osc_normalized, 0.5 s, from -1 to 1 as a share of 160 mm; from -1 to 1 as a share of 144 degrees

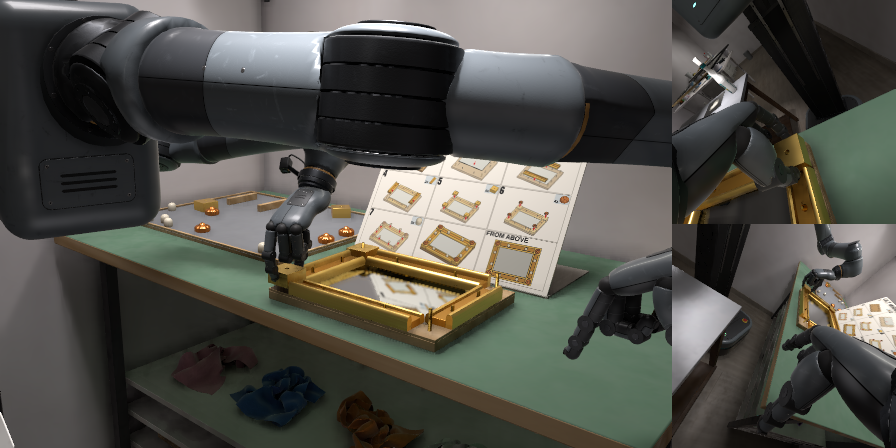R 456 -526 104, -1 1 -100, -10 100 1, 71, tips 17 -13 122, 29 105 124, 6 43 75, -13 40 67. L 388 44 55, -1 0 -100, 89 46 -1, 25, tips 16 -17 123, 26 -72 125, 6 -45 63, -14 -43 56. Base. Camera -112 -860 393, 53 81 -25, 84 -55 1

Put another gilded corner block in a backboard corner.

[0.000, 0.000, 0.000, 0.000, 0.000, 0.000, -0.46, 0.000, 0.000, 0.000, 0.000, 0.000, 0.000, 0.000, 0.000, 0.000, 0.000, 0.000, 0.000, 0.007, -0.004, -0.057, 0.003, -0.002, 0.003, 0.80, 0.000, 0.000, 0.000, 0.000, 0.000, 0.000, 0.000, 0.000, 0.000, 0.000, 0.000, 0.000, 0.000, 0.000, 0.000]
